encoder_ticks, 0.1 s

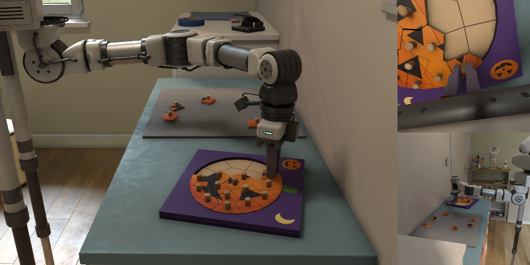R joints 12 95 89 65 86 93 144, 698 -448 812, -1 1 -100, 65 76 0, 10. Torso joints 507. Base. Camera 342 -1174 1229, 24 89 -38, 96 -26 -1
2181,3124,3062,2788,3025,3109,3682,10,507,0,0,2048

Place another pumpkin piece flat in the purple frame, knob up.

2181,3124,3062,2789,3025,3109,3682,22,507,0,0,2048
